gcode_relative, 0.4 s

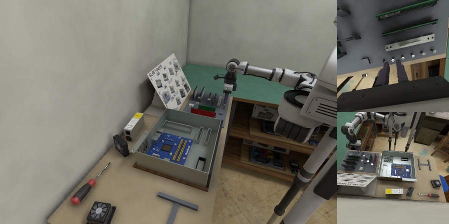R 628 -295 53, 1 0 -100, 37 -93 0, 19. Base. Camera 228 666 623, 56 -61 -56, -73 -68 0

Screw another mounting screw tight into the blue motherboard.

G91 G1 X-0.9 Y-0.1 Z-18.0
